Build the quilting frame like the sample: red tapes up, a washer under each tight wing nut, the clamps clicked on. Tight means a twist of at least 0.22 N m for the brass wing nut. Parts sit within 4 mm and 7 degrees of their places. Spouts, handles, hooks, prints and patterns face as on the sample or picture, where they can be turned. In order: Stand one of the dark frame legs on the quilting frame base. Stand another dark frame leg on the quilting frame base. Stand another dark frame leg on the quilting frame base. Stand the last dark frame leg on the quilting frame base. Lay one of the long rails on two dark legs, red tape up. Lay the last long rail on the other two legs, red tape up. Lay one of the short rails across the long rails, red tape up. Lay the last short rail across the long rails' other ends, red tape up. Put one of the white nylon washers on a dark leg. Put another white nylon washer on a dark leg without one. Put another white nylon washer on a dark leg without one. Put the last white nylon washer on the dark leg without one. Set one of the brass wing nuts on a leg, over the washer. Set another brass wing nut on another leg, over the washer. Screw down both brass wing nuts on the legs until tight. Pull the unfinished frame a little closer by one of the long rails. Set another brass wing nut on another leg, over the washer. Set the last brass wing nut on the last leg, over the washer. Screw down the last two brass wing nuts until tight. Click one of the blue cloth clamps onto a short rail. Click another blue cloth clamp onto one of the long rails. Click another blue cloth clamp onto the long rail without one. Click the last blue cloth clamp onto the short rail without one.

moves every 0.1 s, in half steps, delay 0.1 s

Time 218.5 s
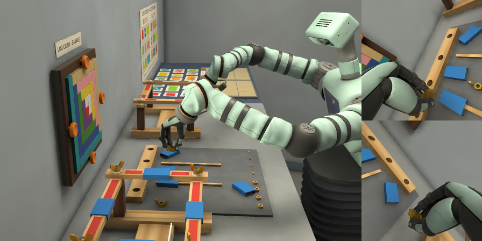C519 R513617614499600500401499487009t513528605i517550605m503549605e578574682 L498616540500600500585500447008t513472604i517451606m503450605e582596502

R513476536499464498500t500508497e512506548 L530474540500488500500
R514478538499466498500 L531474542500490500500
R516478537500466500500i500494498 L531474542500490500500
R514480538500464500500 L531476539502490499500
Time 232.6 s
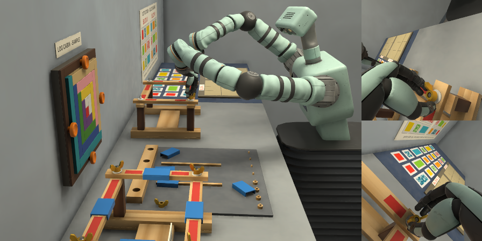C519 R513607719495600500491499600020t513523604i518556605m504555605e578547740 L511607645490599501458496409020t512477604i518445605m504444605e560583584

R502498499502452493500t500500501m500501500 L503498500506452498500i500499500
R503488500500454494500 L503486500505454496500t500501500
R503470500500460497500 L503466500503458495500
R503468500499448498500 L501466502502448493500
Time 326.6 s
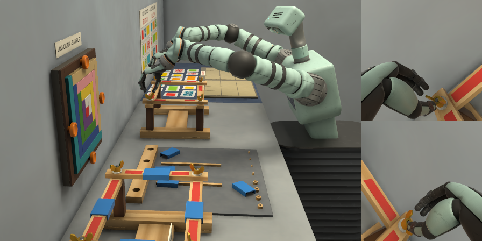C519 R475602720482598502408484464021t513523604i518556605m503556605e564568772 L471603646484599501597516518021t513477605i518444605m503444605e553565594

R505500503518412511500 L506498500518410511500e491474572
R506500500520412511500 L507498502520410511500
R506500500523410512500 L507498502522410510500
R505500503526412512500 L507498502523412512500
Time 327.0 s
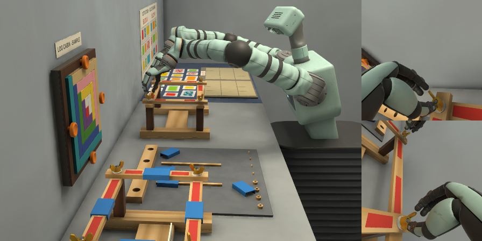C519 R475603721471596502453488413021t513523604i518556605m503556605e561578773 L471603646474596502562515577021t512478605i518444605m503444605e551560610

R505500503529414512500 L507498502526412512500
R506500500530420511500 L507500502526418509500
R506508498522446507500 L507508502519446507500
R505514496511474504500 L506516500511474504500e499508538
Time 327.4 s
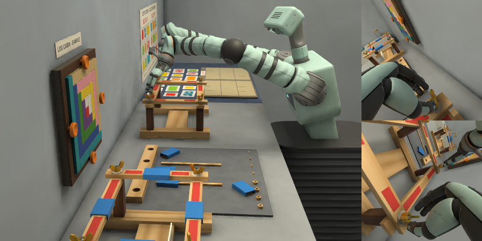C519 R475604722463593501507504400021t513523604i518556605m503556605e555581761 L471604647465594502509501600021t513478605i518444605m503444605e550561624

R506518498507490502500 L506518498503490500500e501504526
R506518500500506500500 L504516499497506500500e498506507
R503510500485544495500 L502512499485544495500e500496473
R500502497472578490500 L500502497474578488500
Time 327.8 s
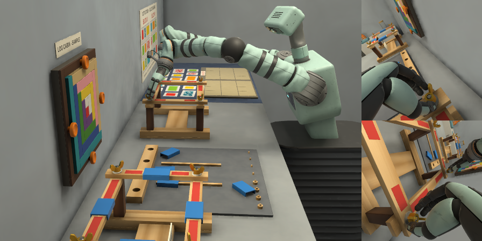C519 R475608722465593503497502400021t513523604i518556605m503556605e556583765 L471608646467594502520505598021t513478605i518443605m503444605e551559624

R500494494468592488500 L502494496471592488500
R500494494468594488500m500499501 L502494496474594488500
R499494496470596489500 L500496497475594487500i499501500
R497494497474596488500 L497496497478596487500i499502500
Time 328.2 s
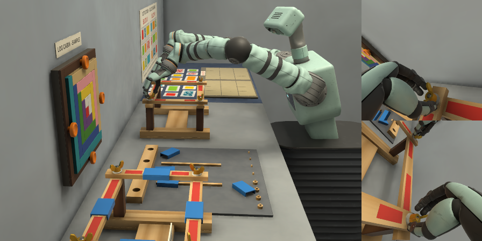C519 R475608721476597502432484429022t512522604i518556605m504557606e563579775 L471608646478598501579517558022t514478605i518443605m503444605e553559605

R497494497477596488500 L497496497481598487500t498499500e504530428
R497496497480596489500 L499498498485598489500
R497496500482596492500m500498499 L500496500486596499500
R497496500483598499500 L502496499485596507500i501502500
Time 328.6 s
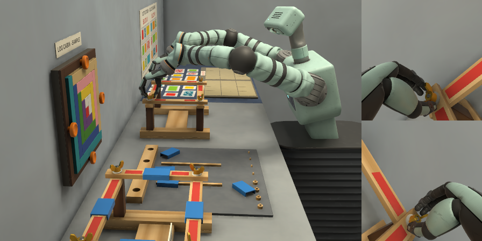C519 R474608721485599501401485496022t512522604i518556605m504557606e562569769 L471607646485599500598515486022t513478605i517444606m503444605e554565590

R500494500484598506500 L502498499485596510500
R503494500482598513500 L502498499483596514500
R504496502482598516500 L503496500482596516500t498499499
R503496503479598516500m499499499 L503496500479594516500
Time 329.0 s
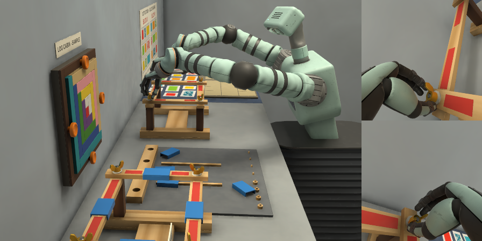C519 R474608721478598501427483566022t512522604i518556605m504556605e559563754 L471607646475597500560516422021t513478605i518444606m503444605e553576584

R504496502476596515500t501502500e483498404 L503498503475594514500i500502499
R505498503473594515500 L504498505472592514500
R507496505473586515500 L505498506472586514500i500501499
R508500503474578512500m500499500e486532417 L507498505472578514500
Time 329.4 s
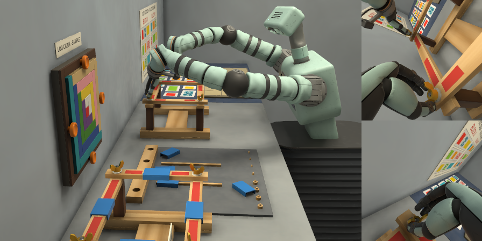C519 R473607721467594502489494599021t512522605i518556605m503556605e556564736 L470607646465594502495500400021t512478604i518445605m503444605e547582595

R507500502481556509500t502502500e494528429 L507498505479554510500
L505498503490522504500e488504547
R506496500498504501500 L506496500t500499500
Li500499500
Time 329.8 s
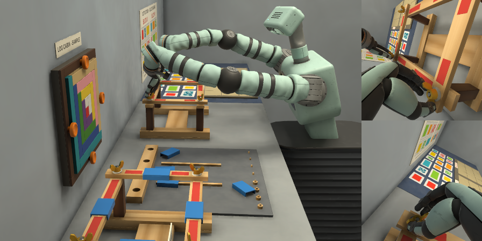C519 R473607721464593502514503599021t513523605i518556605m503556605e555566728 L470607646462593503471491405021t512478604i518445605m503444605e545582604

hold
Rm501499500 L506496500500500500500
R504496502503490500500 L506496500504492499500t500498500i500500501
R504498502515456493500 L503496500516456494500
R504494499525428486500t501501499 L503492500526428490500t500499500
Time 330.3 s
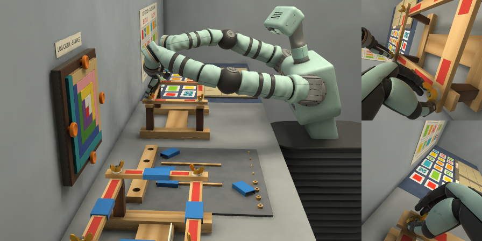C519 R473607721465594502506500600020t513523605i518556605m504556605e556563732 L470607646463593502478494403021t512477604i518444605m503444605e546584598

R506474498522436489500 L504476499523438490500t500501500
R504462499515452493500t499499500m500501500 L504464499518450493500
R501476502515440490500 L501474502519432489500
R501492502519422486500e511494565 L501490502525412483500e521470466
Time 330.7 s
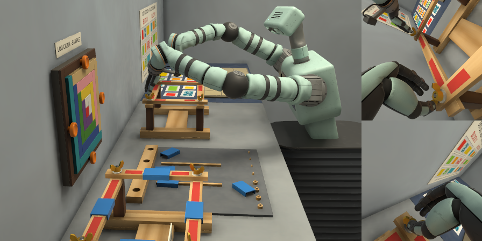C519 R474603721472596502459486590020t514523604i518556605m504556605e559558743 L470603646469595501527510404021t512477604i518444606m503444605e550581588

R503498500519414486500 L501496502527404485500
R504496499517410486500 L503496500524400485500
R504498502514410485500 L504496502521398484500
R504500502514410488500 L504496502519398486500
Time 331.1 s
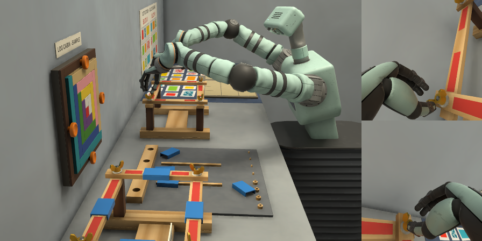C519 R474603720483598501411484542021t513523605i518556605m504556605e562560759 L471603646481598500586517451021t512478604i518444606m503444605e554571586

R504500502515410495500 L504498502519398494500
R505498503514410504500 L504498502517398504500
R508498503515410508500 L506496500518398508500e486466578
R508500503516410510500 L507496502520396511500
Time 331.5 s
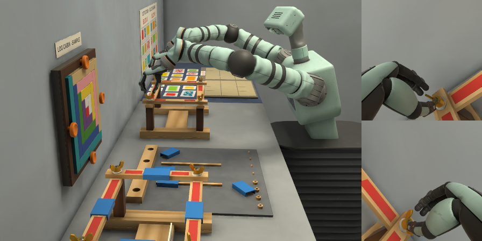C519 R475603720483598502405484473021t513523605i518556605m504556605e564568772 L471603646482598502595516528021t512478604i518444606m503444605e553562598

R507500502518410511500 L510496502522398513500
R505500503520412511500 L507498502525398513500
R504500502523412512500 L506500500529400512500
R506500500526412512500e469526458 L507500502529408512500
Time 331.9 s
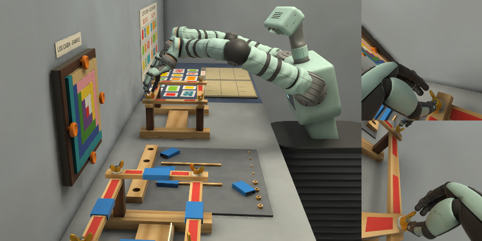C519 R475603721473596503445486417021t513523605i518556605m504556605e561579773 L471603646470595502545512589021t512478604i518444606m503444605e551560617

R506500500530414511500 L507506502519438507500
R507500499530420511500 L507514502510472502500e497516537
R507508496519446507500 L506522498504490502500e499508520
R504512499511474504500 L503520497499506498500e500506506
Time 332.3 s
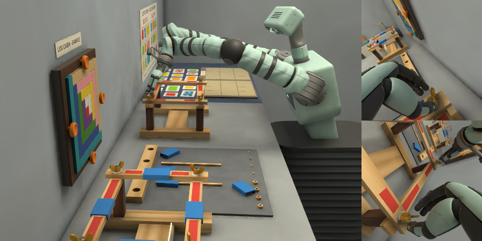C519 R475604722463593501504503400021t513523605i518556605m504556605e555580762 L471606647465594502507500600021t512478604i518444606m503444605e550561626

R504518502507490502500 L503508497485544495500
R504522499499506498500e496526501 L503500497472578490500
R502508496485544495500 L500494497471590488500
R502500496472578490500 L500496497475594487500i500500499
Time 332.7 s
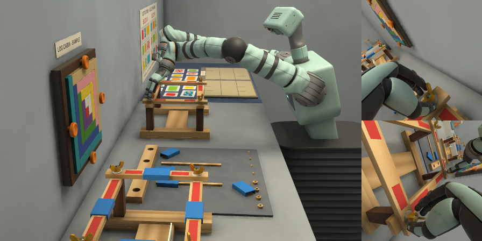C519 R475608722464593502504504400021t513523605i518556605m504556605e556584765 L471608646471596501546513588021t513478604i518444606m503444605e551558614

R503496497468592488500 L500496497477596486500
R500496497470594489500m499499500 L499496498478596487500
R499496496471596488500 L499496498482596489500
R499494496474596488500 L499496498485596489500i500502500e507534438
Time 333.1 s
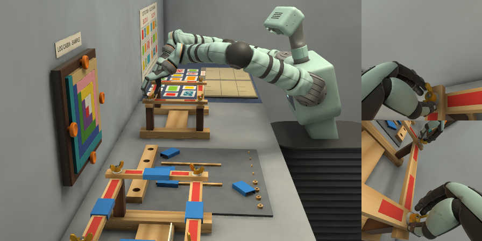C519 R475608721474597503439486422022t512522605i518556605m504557605e562580775 L471608646482598501593517531022t513478604i518443605m503444605e553563596

R497494497477596488500m500498500 L499496498485596498500
R497496500480596489500 L502496499487596509500t499499500
R497496500481596493500e485458449 L503498500485596513500
R499496498483598499500m500498499 L503498500483596514500
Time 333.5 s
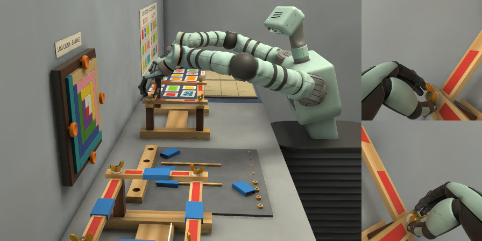C519 R474608721485599501402485486022t512522605i518556605m504557606e562569769 L471608646482598500589517458022t513478604i517443605m503444605e555571585

R501494502484598506500t501501500 L503496500481594514500
R501496502482598513500 L503498500476594515500t499498500i501502500
R503496503481598514500 L503498503475594517500
R503496503479598516500e478490405 L504498505473594515500
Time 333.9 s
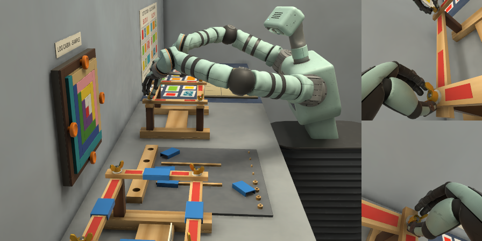C519 R474608721479598501421483558022t512522605i518556605m504556605e558564754 L470607646471596501536512408021t513478605i518444605m503444605e550582587

R505496503476596515500 L505498503468592515500
R505496503475594517500t502502499 L507496505469582513500
R505498503475584514500 L507498505481550509500
R507498502474576512500e487530418
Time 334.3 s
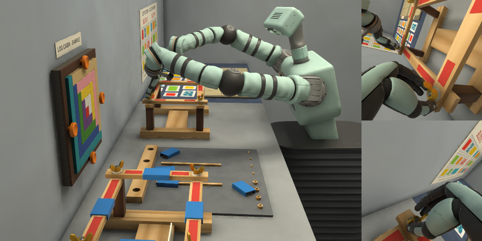C519 R473608721468595502481492598021t512522605i518556605m504556605e555564736 L470607647463593503473493404020t513477605i518445606m503444605e545582603

R508498501479556510500e492520430
R507494499492524507500 Li499500500
R504496502 Li499500499
R504498502500500500500
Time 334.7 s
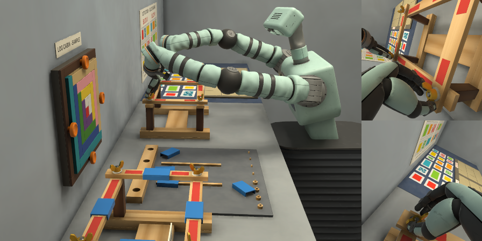C519 R473607721463593502514503599021t513523604i518556605m504556605e555565728 L470608646462592503471491405020t513477605i518444606m503444605e545582603

Lt499500500
Rt501501500
R504498502503490497500 L504496502503490497500i500499501
R504498502510470494500 L504496502512470495500t499500499
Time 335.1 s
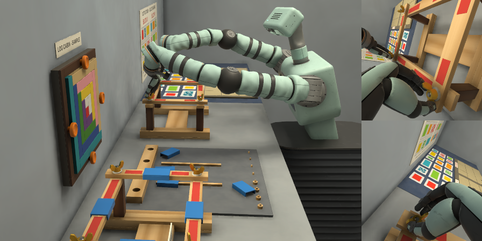C519 R473608721464593502511502599021t513523604i518556605m504556605e555565729 L470607646463593502474492404021t512477605i517444605m503444605e545582602

R503498500515458493500t500501501m499499500 L506498500516458494500
R504498499515454493500t499500501 L504498499516454494500
R503488500515456493500m500501501 L503486500516456494500t501500500
R503468500513462494500t499499500m501501500 L503466500515462495500
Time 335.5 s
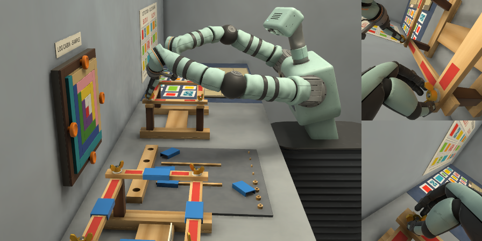C519 R473607721469595502477490597020t513523605i518556605m503555605e557560736 L470607646467594501507504400021t512477604i517444606m503444605e548584592

R503466500512452492500 L503464500516452491500
R503482500516432488500 L503482500522426486500
R504494502519418486500e511496567 L503494500527406485500
R504498502519412486500 L503496500525402483500
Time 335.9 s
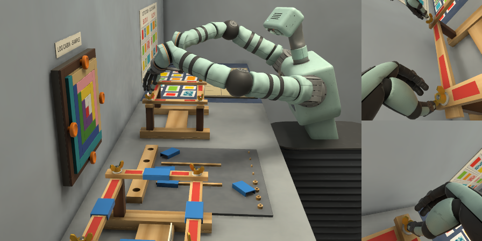C519 R474603720477597501433483572021t513522605i518556605m504556605e560557748 L470603646475597501558516420021t513477604i517444606m503444605e553578585

R504498502517410486500 L504496502522400483500
R504500502514410485500 L503498503520398483500
R503498503513410491500 L501496502518398490500
R504500502513410499500 L503498500517398498500
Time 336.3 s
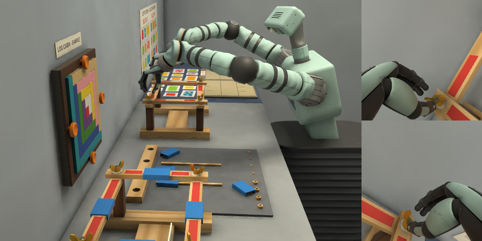C519 R474603720486599502402486510021t513522605i518556605m504556605e563562764 L471603646485599501598515487021t513477604i517444606m503444605e554567589

R507498502514410507500 L507496502518398506500
R507498502516410510500 L507496502519396510500e489468581
R507500502518410511500 L507496502520396511500
R507500502519412510500 L507496502522398513500
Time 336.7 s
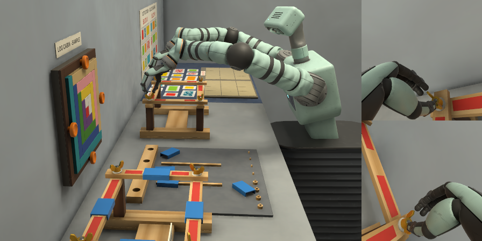C519 R475603721478597503420483443021t513522605i518556605m504556605e564572774 L471603646477597503577516562021t512477604i517444606m503444605e552560605

R505500503522412510500 L507498502526398512500
R506502500525412510500 L507498502530400513500
R506500500528412510500 L507502502525420510500
R506498500529412512500 L506508500515454505500
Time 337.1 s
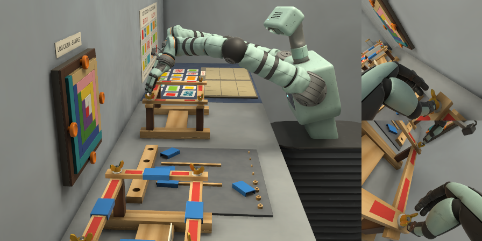C519 R475603722468595502475494403021t513522605i518556605m504556605e559580769 L471603647466594502516504599021t513477604i517444606m503444605e550560623

R507502499525428510500 L506516498507480502500e497514527
R506510498518458506500 L506522498e499508517
R506516498510482502500 L504516499493520498500e498502494
R504520499 L503506497479558491500
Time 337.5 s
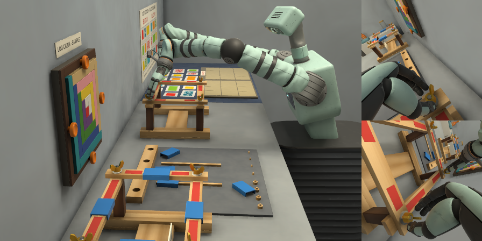C519 R475606722463593502512506401021t513522605i518556605m504556605e555581760 L471608646465594502513503599021t513477604i517444606m503444605e550560624

R503516497493522498500 L502498499473584487500
R502506496478560493500 L500496497473594487500
R503498497470584489500 L500496497474596488500
R500494497470592489500 L500494497477594488500
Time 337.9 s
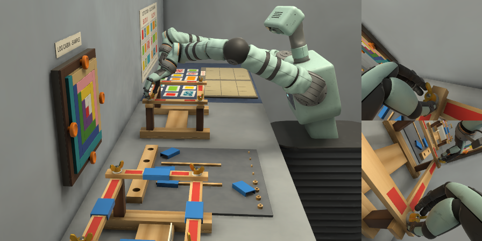C519 R475609721468595503473494404022t512522605i518556605m504557605e559583771 L471608646476597501574517565021t513477604i517443606m503444605e552559607

R499494496471596488500 L499496498481594487500t499500500i501501499e506524428
R499494496471596488500m499499500 L497496497484596488500i501502499
R499496498474594488500 L499496498485596492500
R499494498478596487500t501501500m499498500 L500496500486596502500
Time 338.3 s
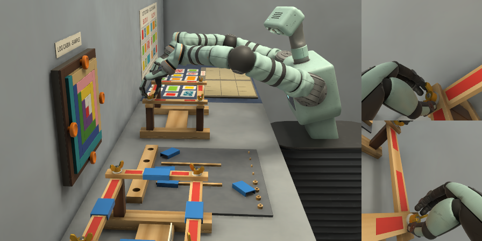C519 R475608721480598502416483449022t512522605i518556605m503557605e563575775 L471608646486599500599514497021t513478604i518443605m503444605e554565592

R499496498481598490500 L502496499485598510500t499500501
R497496500482598494500 L503496500483596514500
R498496501483598502500 L503498500482594516500t498500500
R501496502484598509500t502501500 L503498500479594516500t498499500
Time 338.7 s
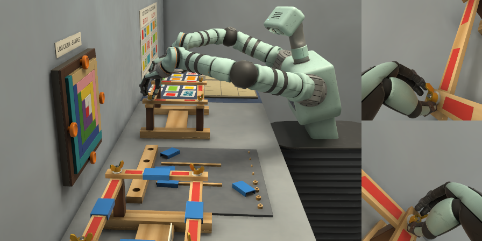C519 R474608720485599500404485522022t512522605i518556605m503556605e561567765 L471608646477597501569517430022t513478605i518444605m503444605e554576584

R501496502483598514500t502502499e479476418 L504498502476596515500
R504496502482598516500 L505498503472596516500t498499499
R505496503478596514500 L504498505469594516500t499498499
R505498503475596514500e481506402 L504498505468592515500
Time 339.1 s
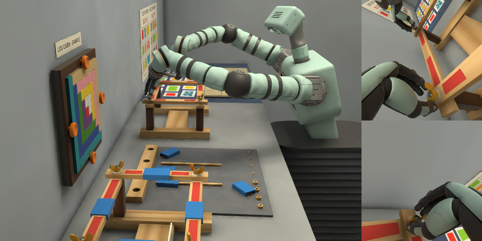C519 R473608721474597501446485583021t513522604i518556605m503556606e557563748 L470608646466594502503503400021t512478605i518444605m503444605e548583593

R505496503473592515500m501499499 L507496505474570512500
R507496502475582514500 L507496505487534506500
R507498502476572513500e487534418 L507496502i500501501
R506498500485542507500
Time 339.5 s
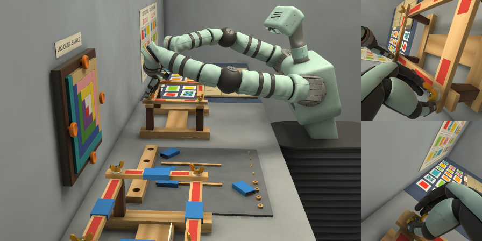C519 R473608722465594502508501600021t513522604i518556605m504556605e555565730 L470608647462593503470491405021t513478605i518444605m503444605e545582603

R507494499495512504500t501502500
Li499501500
R505498503500500500500
R504498502
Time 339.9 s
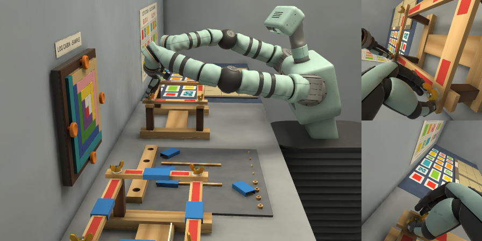C519 R473608721463593502514503599021t513522604i518556605m504556605e555566728 L470608647462593503471491405021t512478604i517444606m503444605e545582603

Rm499499500 Li500501499
hold
R504498502502494499500 L504496502502492499500
R504498502515460493500 L503496500513460494500
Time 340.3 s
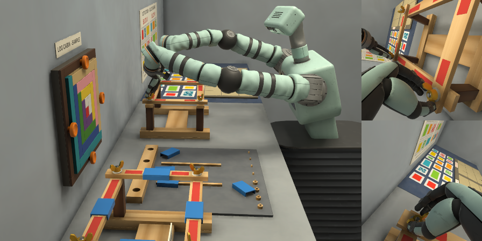C519 R473608721464593502512502599020t513523604i518556605m503556605e555566728 L470608647463593502473492404021t512478604i517445605m503444605e545582603

R504494499525428486500e511468546 L502494499526430490500
R504476499522436489500t500500501 L503478497525436492500i500499500
R504462499515452493500t499499500m500501500 L504464499518450493500t501500500
R503472500515440490500 L503470500518440490500t501501500
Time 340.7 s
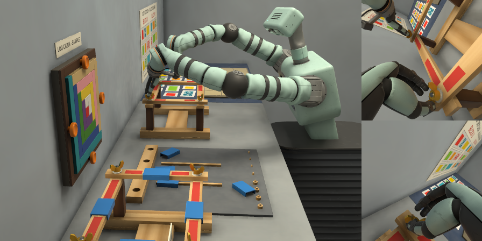C519 R473604721471596502466487593020t513523605i518556605m503555605e559558738 L470604646468595501519508402020t512477604i517445605m503444605e549582590

R503492503519422486500 L503488500522422486500
R503498500519414486500 L501494502525414486500
R503498500517410486500 L501498502522412486500
R504498502514408485500e509522572 L503498500519412486500
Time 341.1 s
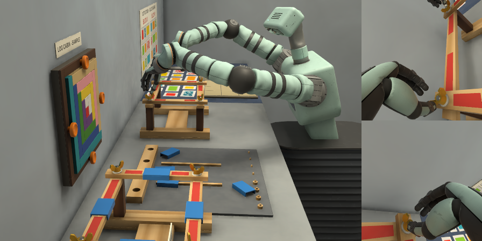C519 R474603720481598501416483551021t513523604i518556605m503556605e561558755 L470603646478598501574517435021t513478604i517444605m503444605e554575584

R504498502512410487500 L504496502518410487500
R504498502515410495500 L504496502516408488500
R505502503514408504500 L504498502515408493500
R505500503515408508500 L504498502515408502500
